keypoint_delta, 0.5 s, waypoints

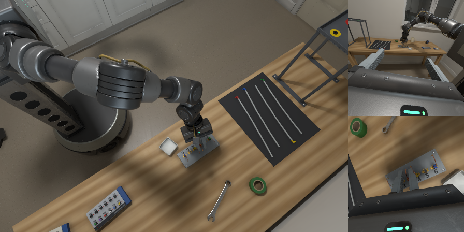R 103 793 186, 27 86 -44, -94 13 -33, 14. L -254 518 933, 41 7 -91, -91 10 -40, 110. Camera 1567, -1 93 38, 100 1 0

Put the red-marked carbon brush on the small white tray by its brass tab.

R505517491500499501500500501 L500500500
